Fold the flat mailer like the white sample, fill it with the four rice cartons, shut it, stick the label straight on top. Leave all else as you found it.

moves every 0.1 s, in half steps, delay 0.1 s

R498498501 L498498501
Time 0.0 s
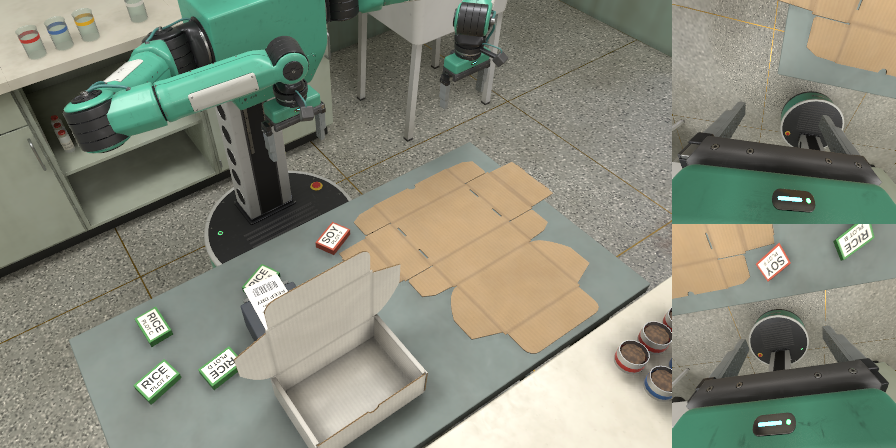C547 R470707499500600500416500446110e381663474 L571727566500600501416500445110e592685655

R498494501 L498494501
R498484501e502488499 L498484501e501486496
R496472501e502472499 L498470501e501470498
R497458503e502460499 L496456501e501458496
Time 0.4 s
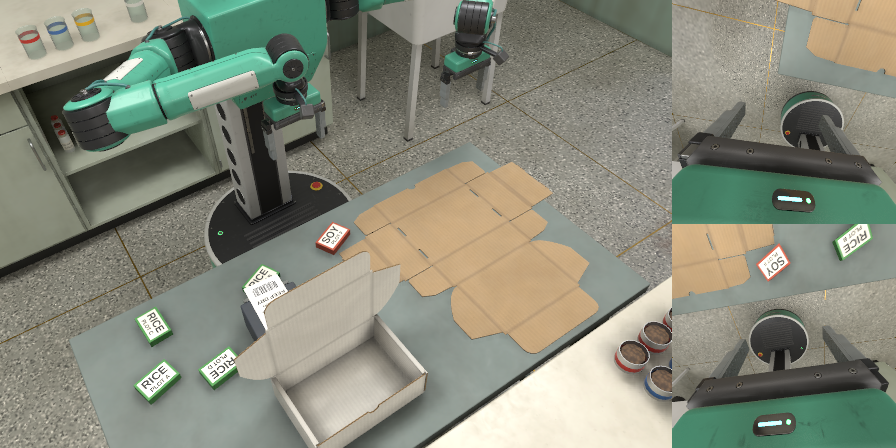C547 R470705499500600500416500446110e381662474 L571725566500600501416500445110e592684655

R497450503e502456499 L497448503e501458496
R498444501e502454501 L498444501e501456496
R498452501e502460499 L498452501e501458496
R498458501e502462499 L498458501e501460496
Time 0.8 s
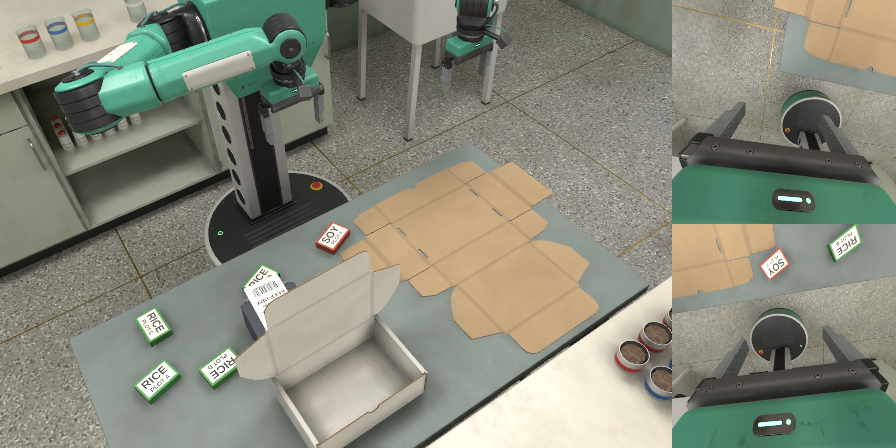C547 R470694499500600500416500446110e381652474 L571714566500600501416500445110e592675655

R498462501e502464499 L498462501e501462496
R498464501e502466499 L498464501e501464496
R496464501e502466499 L496462501e501466496
R496462501e502464499 L496460501e501464496
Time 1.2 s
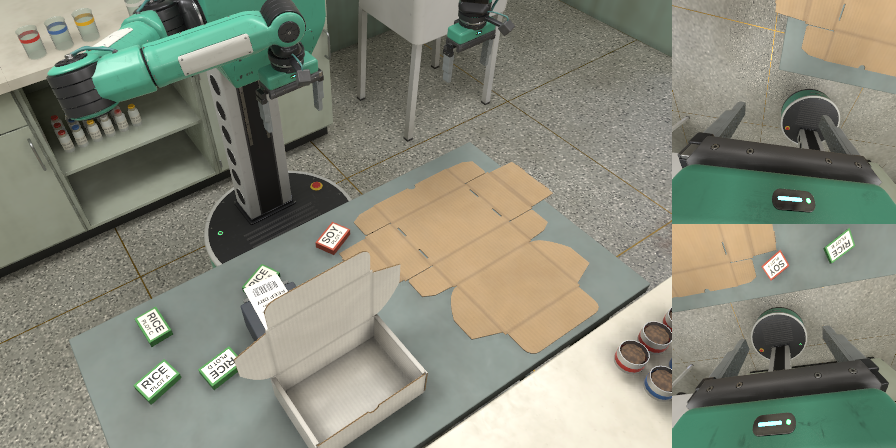C547 R470686499500600500416500446110e381644474 L571706566500600501416500445110e592666655

R496460501e502464499 L496460501e501462496
R498462501e502466499 L498462501e501462496
R498466501e502468499 L498464501e501466496
R499466502e502468499 L498464501e501468496
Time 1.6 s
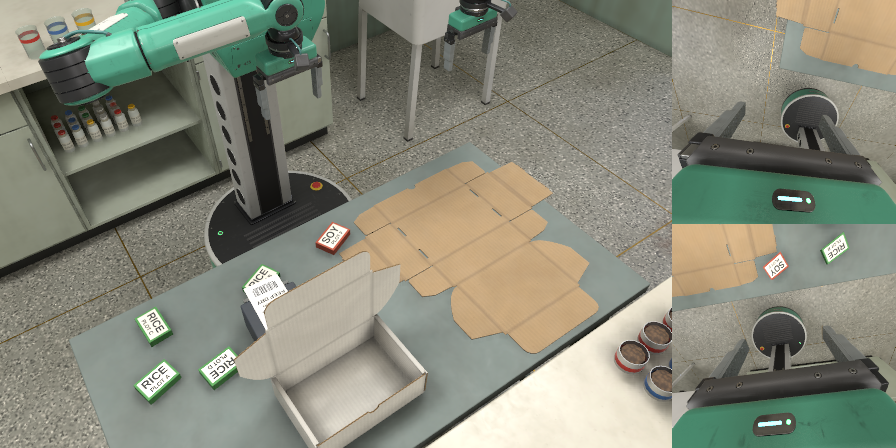C547 R470678499500600500416500446110e381636474 L571698566500600501416500445110e592658655

R497468503e501470498 L496468501e501468496
R496476501e501472498 L496476501e501468498
hold
hold
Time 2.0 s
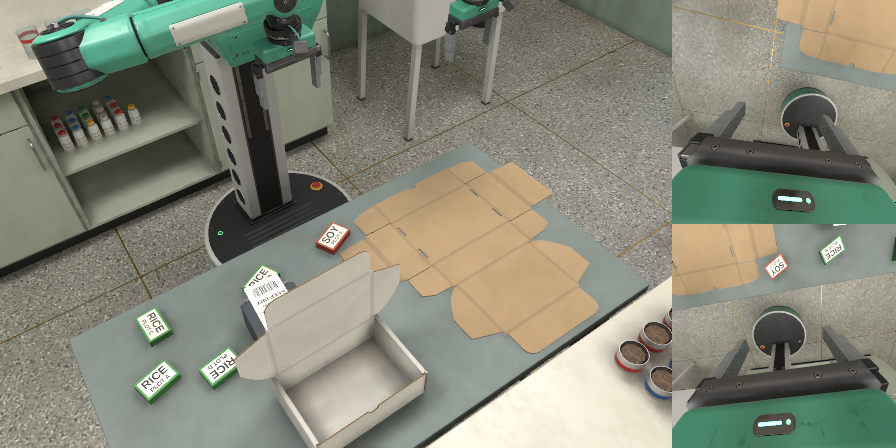C547 R470673499500600500416500446110e381629474 L570693566500600501416500445110e592651655

R498498501
hold
L499496502
B501501500
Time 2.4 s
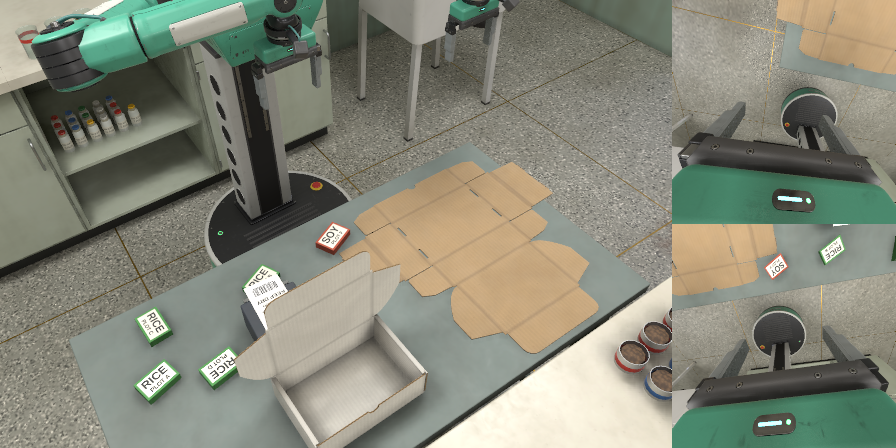C547 R470673499500600500416500446110e381628474 L571693566500600501416500445110e592651655

B505508500
B512521499
B519534498
L511504503 B524543497
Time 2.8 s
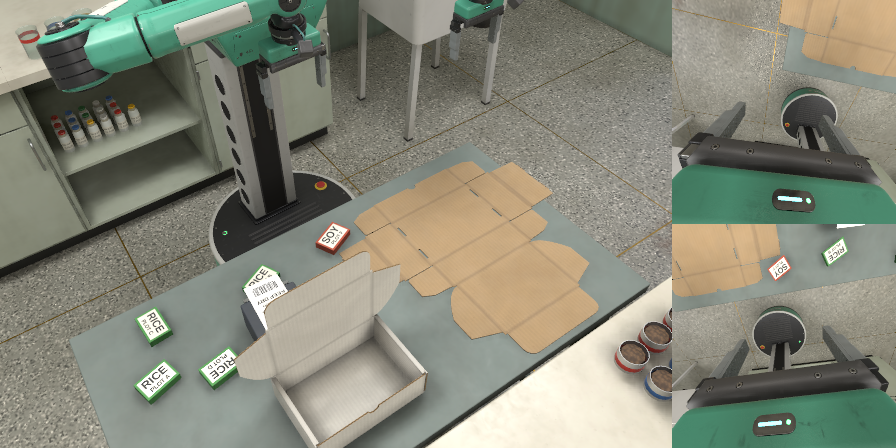C547 R474672499501600500416501446110e385628474 L575692566501600501416501445110e597651655

B527548498
B528549498
B525544498
B520535498
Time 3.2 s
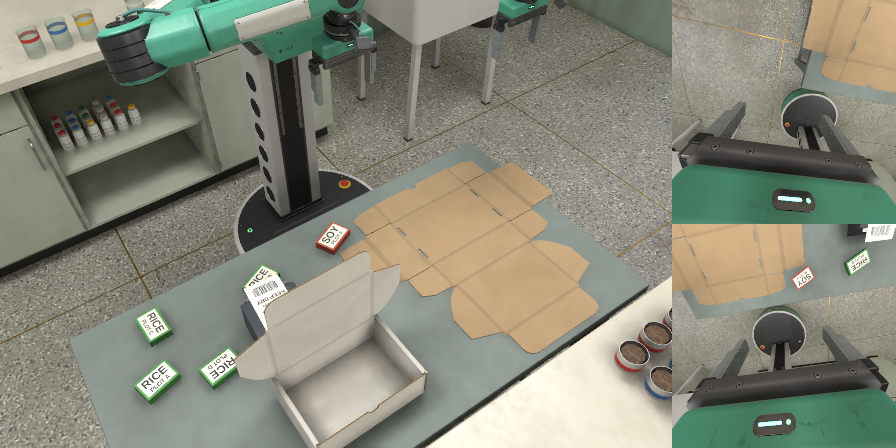C547 R499673500500600500416500446110e407628476 L601693567500600501416500446110e620651655

B513523498
B506510499
hold
hold
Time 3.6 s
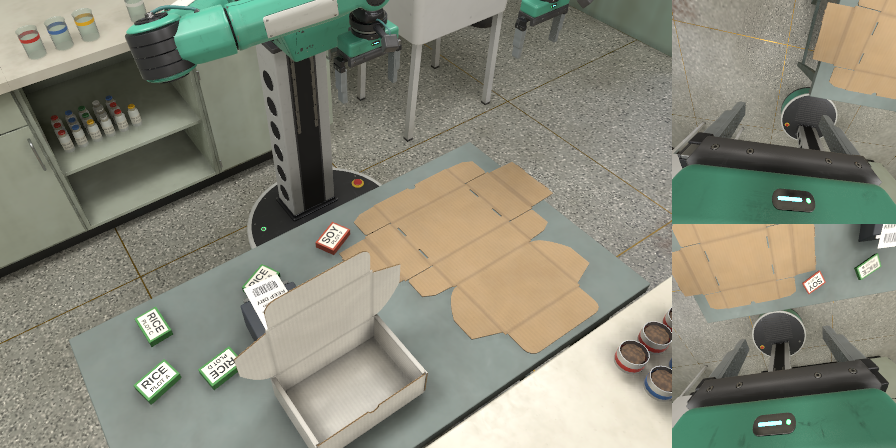C547 R508673501500600500415500447110e418628477 L610693567500600501416500446110e632651655

hold
hold
hold
hold
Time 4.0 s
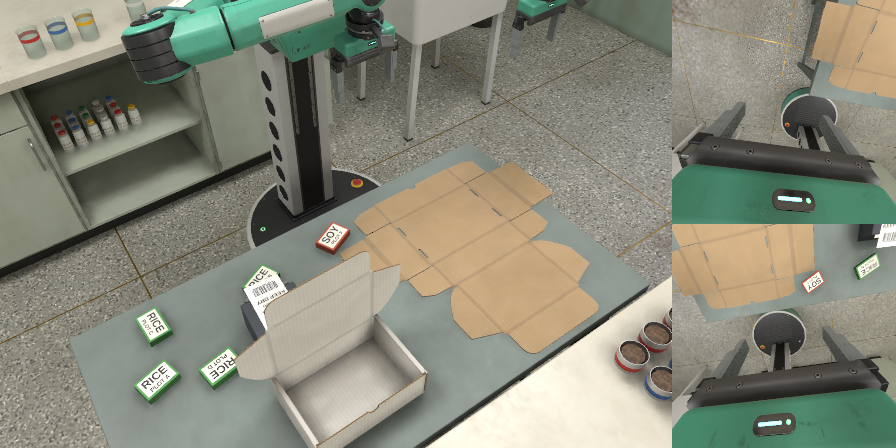C547 R507673501500600500415500447110e418628477 L609693567500600501416500446110e632651655

hold
hold
hold
R502500506504502499500
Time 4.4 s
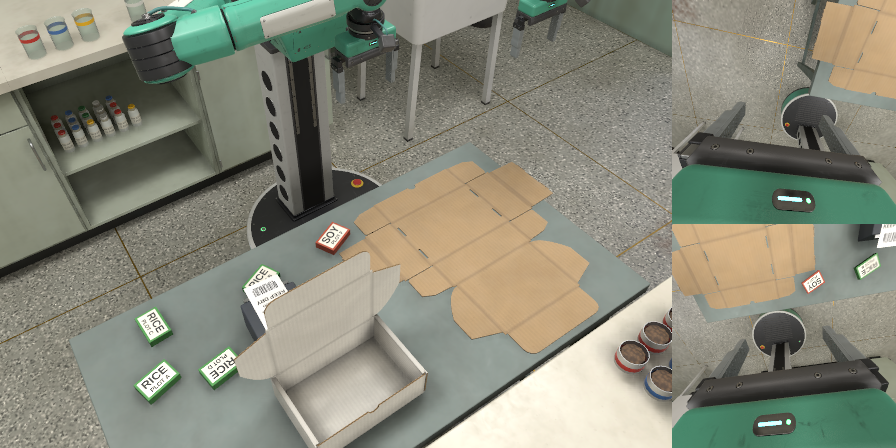C547 R507673501500600500415500447110e418628477 L609693567500600501416500446110e632651656

R507502515507506496500
R511504524513508494500
R514506531520512492500e501512498
R520506540526518490500e501516496
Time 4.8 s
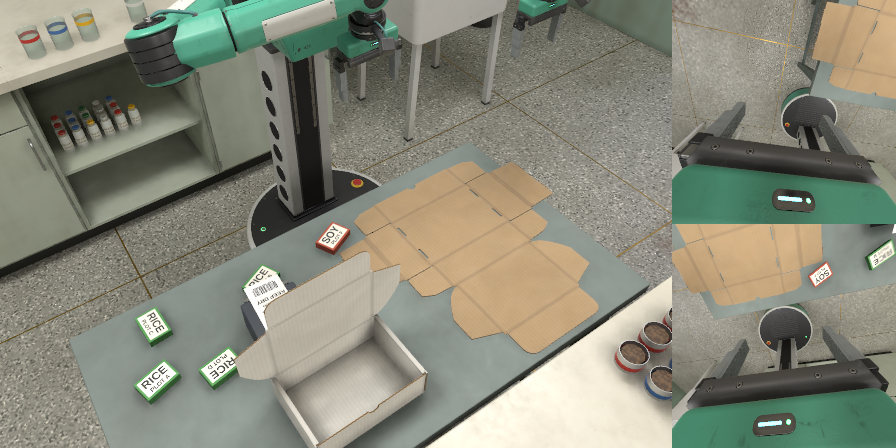C547 R510673504503600507413506451110e418630476 L609693567500600501416500446110e632651655

R525502549532522488500e501518496
R532498557538524487500e503520495
R535492562544530487500e503526495
R540484565549534489500e500528494
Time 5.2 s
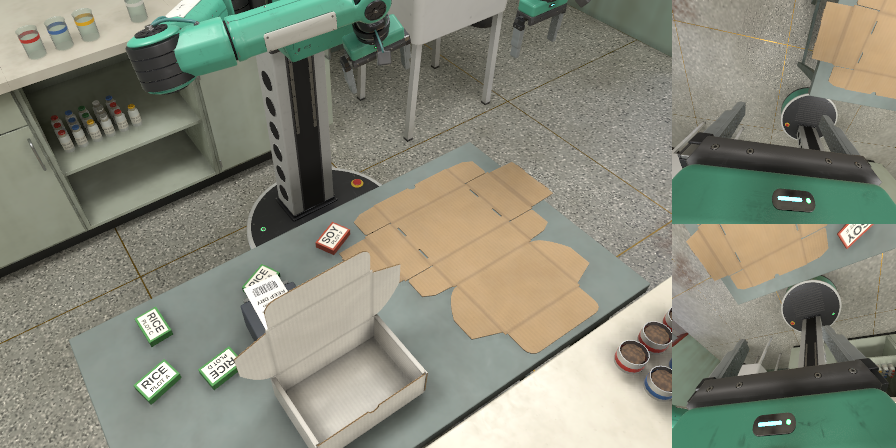C547 R516674515515594530408524470110e418633475 L609693567500600501416500446110e632651655

R542476565553536490500e498530494
R546466563557538489500e498534494 L498498501
R547456559560540490500e496534495
R549448552562542492500e493530496
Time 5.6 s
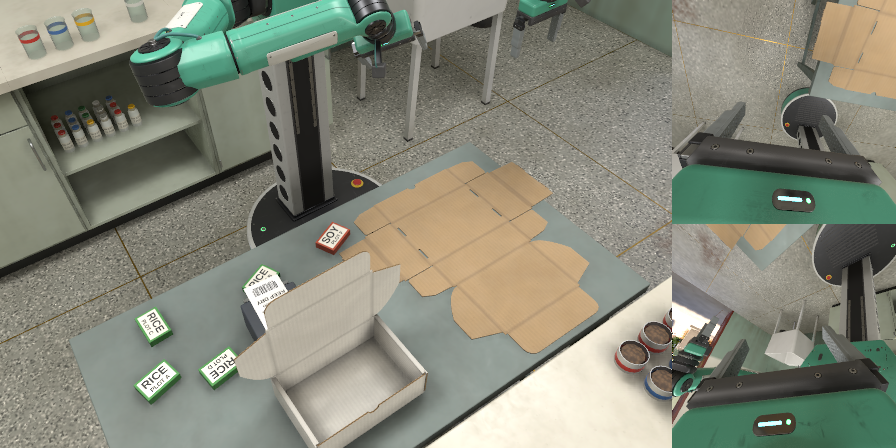C547 R526668529533575558407535508110e418639474 L609693567500600501416500446110e632651655

R550440541565542493500e493534496
R549434531567542494500e493538496
R548430519569544494500e489538497
R543430506570544496500e489532499
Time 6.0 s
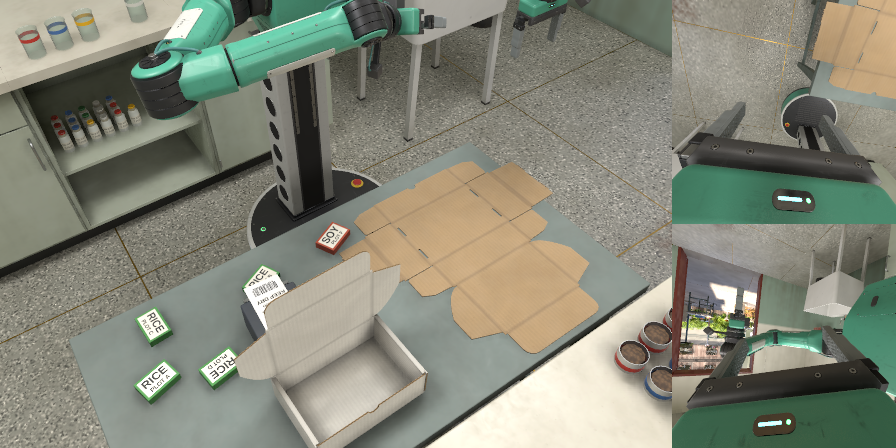C547 R537656537557541572418524552110e417645474 L609693567500600501416500446110e632651655

R541432490570544498500
R538434472573546499500
R531440457575546500500
R525452443576546502500
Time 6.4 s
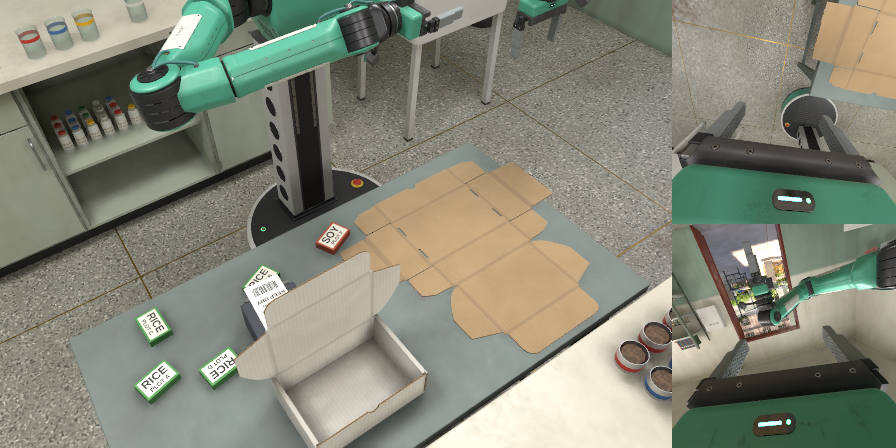C547 R547642533580504560441489580110e415651474 L609693567500600501416500446110e632651655

R519464432576546504500
R513478419579546506500
R506494408580548507500
R499512400580548507500
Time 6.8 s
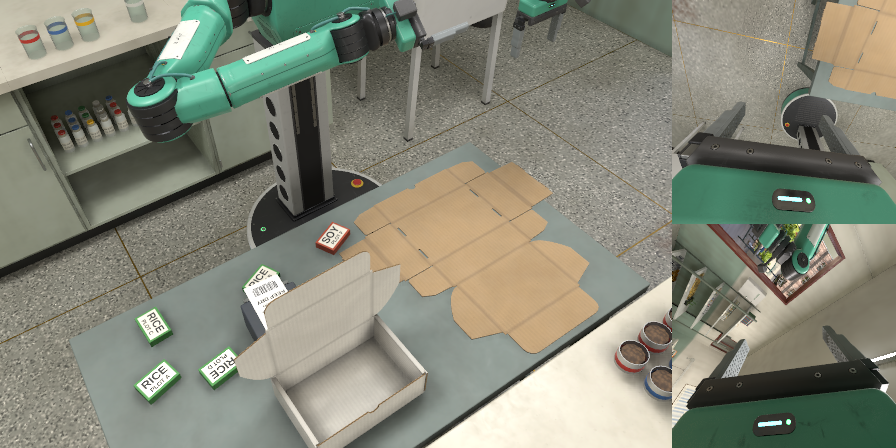C547 R551636517595483525470440574110e411657474 L609693567500600501416500446110e632651655

R492528396580548509500
R484546390583550511500
R476564384584552510500
R470586380591554510500
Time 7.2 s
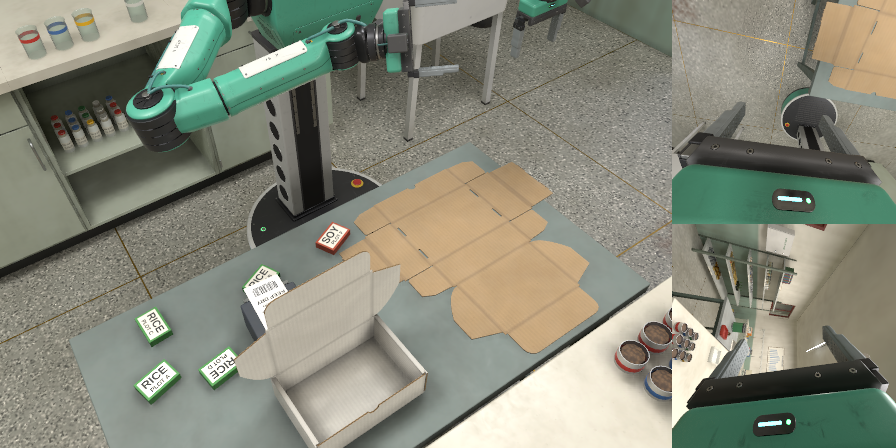C547 R549643494597489479496405531110e409663475 L609693567500600501416500446110e632651655

R463608377599558510500e503530503
R456628382605564510500e513526502
R447644395609568509500e513530502
R441650415607570508500e516536504
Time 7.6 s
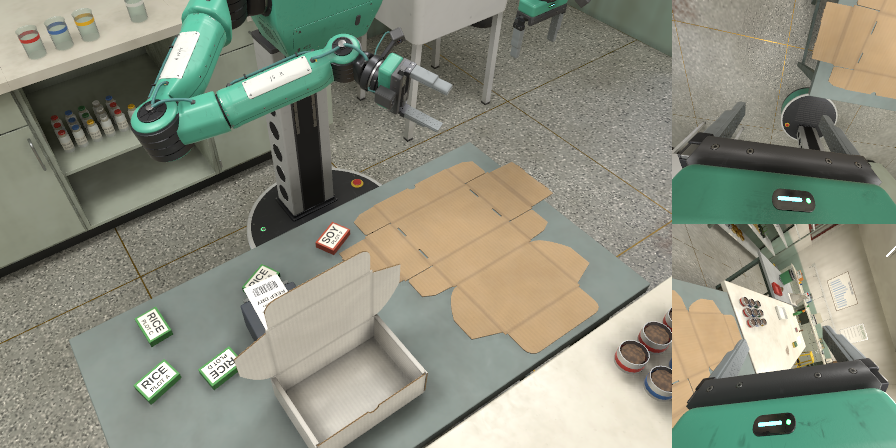C547 R541668468578526444500409458110e409671476 L609693567500600501416500446110e632651655

R438646441598570508500e520536504
R437636465591570510500e522534504
R437622485583568511500e520530504
R438606502572564512500e518528505
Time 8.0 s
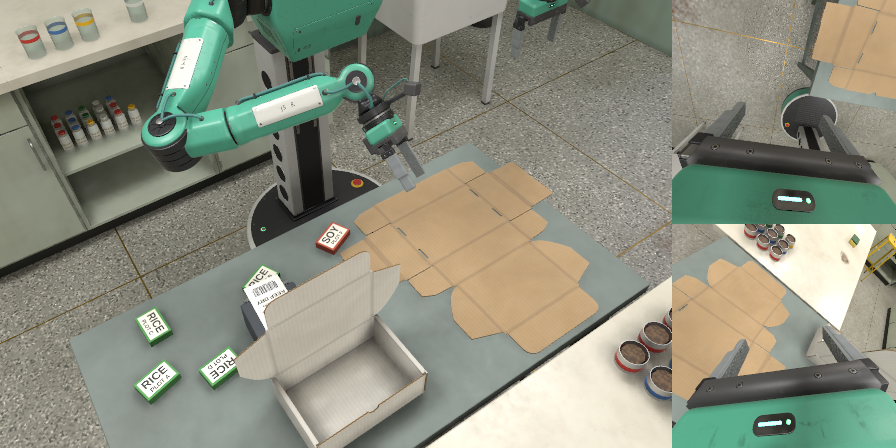C547 R528699457545572447469457415110e412678477 L609693567500600501416500446110e632651655

R442590515565558514500e516528506
R446576522557552516500e512526505
R451560525549548517500
R458548527543542516500
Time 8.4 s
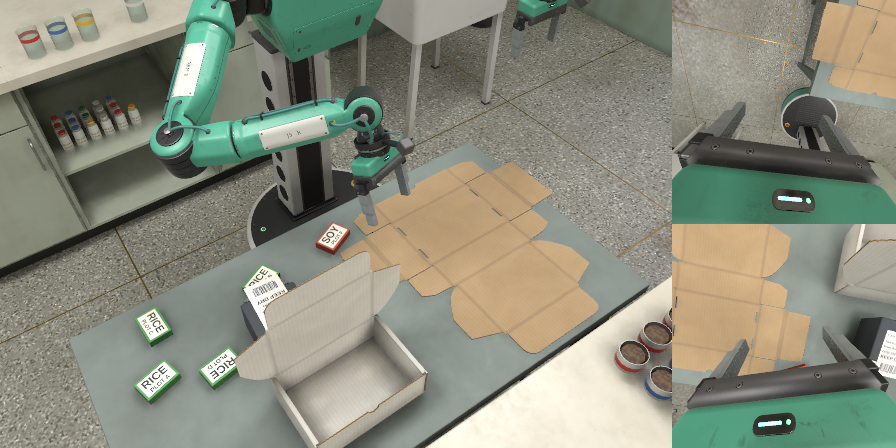C547 R516718460518594472436490424110e414684478 L609693567500600501416500446110e632651655

R464536527536534514500
R470526524529528512500
R475518520522522512500
R482512516516516510500
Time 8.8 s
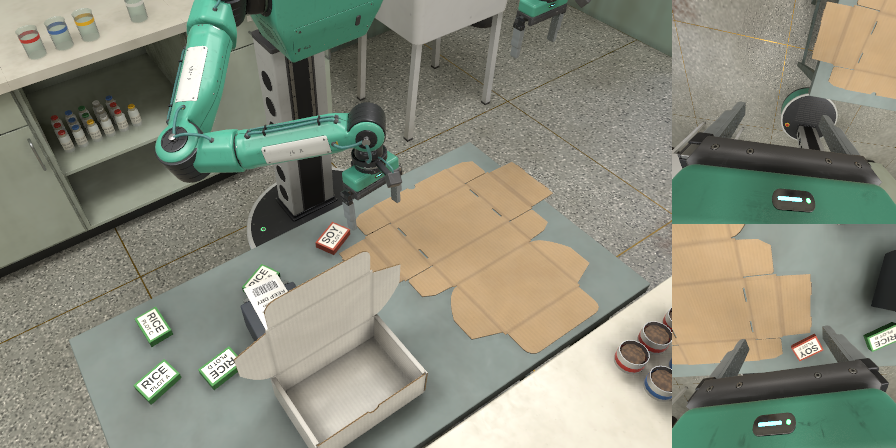C547 R509726465504600494419500441110e415688479 L609693567500600501416500446110e632651655

R489508512510510505500
hold
hold
hold
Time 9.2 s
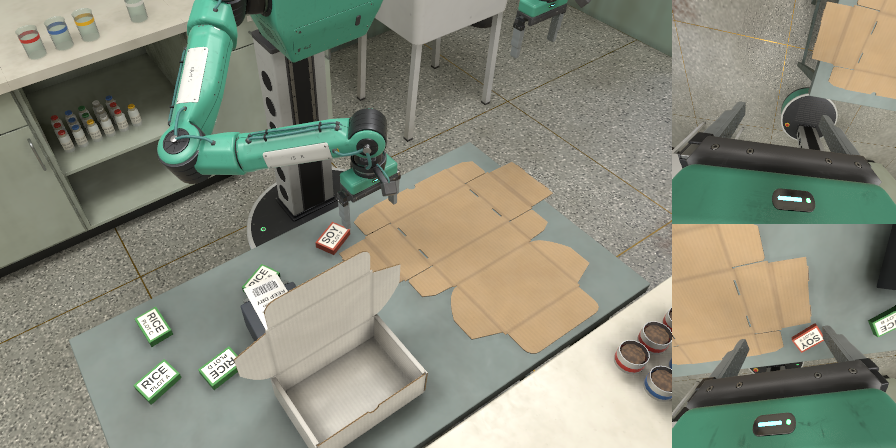C547 R507727467500600500416500446110e416689479 L609693567500600501416500446110e632651655

hold
R498498501
R496496501
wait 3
L481526470
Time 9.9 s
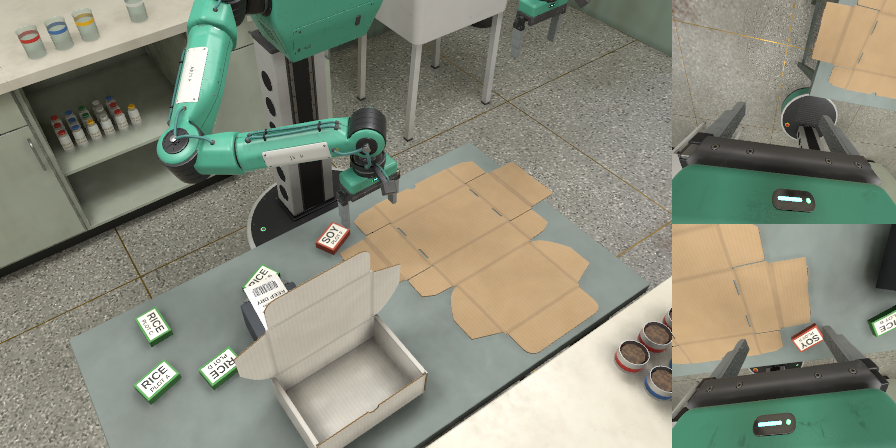C547 R507727467500600500416500446110e416689479 L609693567500600501416500446110e632651655

L465554438
L457566421
L458566423
R499498502 L457564427
